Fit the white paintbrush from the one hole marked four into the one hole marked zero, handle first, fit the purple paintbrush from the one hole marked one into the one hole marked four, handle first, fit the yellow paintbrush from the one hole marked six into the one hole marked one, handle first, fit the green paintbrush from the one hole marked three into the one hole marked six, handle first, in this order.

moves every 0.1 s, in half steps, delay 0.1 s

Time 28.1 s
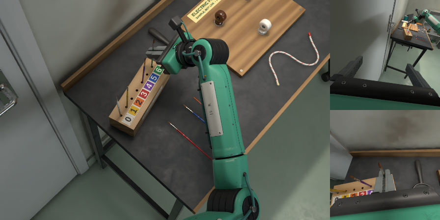C566 R504739400435566538550499586003e555729290 L350707244542535584589502454110e355770168

hold
hold
hold
R499500496500500500512
hold
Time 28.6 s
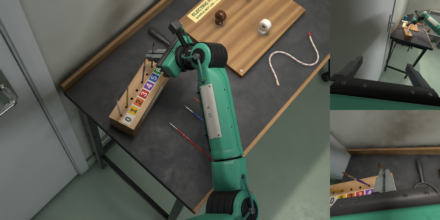C566 R504742400435565539550499586003e555730290 L350707244542535584589502454110e355770168

hold
R501496498
R503496497
R514496490
R530494480
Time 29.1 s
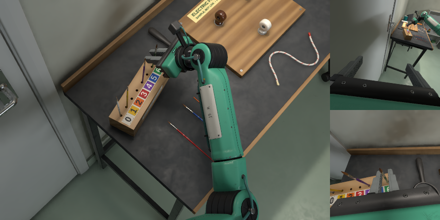C566 R504742400435565539550499586015e555731289 L350707244542535584589502454110e355770168

R551488466
R566476458500500500531
R567460456
R562442459500500500540
R551434466500500500526
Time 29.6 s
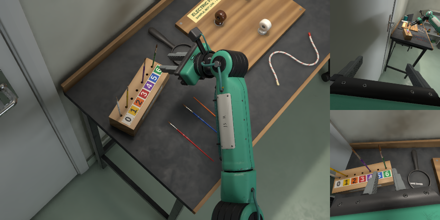C566 R517738392435565539551499586045e558732282 L350707244542535584589502454110e355770168

R539434474500500500516
R524446481
R515462488
hold
R503492495
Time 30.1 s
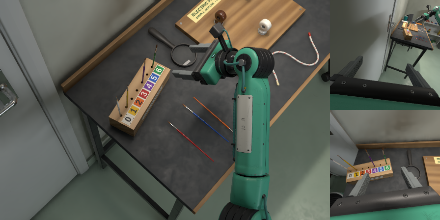C566 R526724386435565539551499586080e561729281 L350707244542535584589502454110e355770168

hold
hold
hold
hold
hold
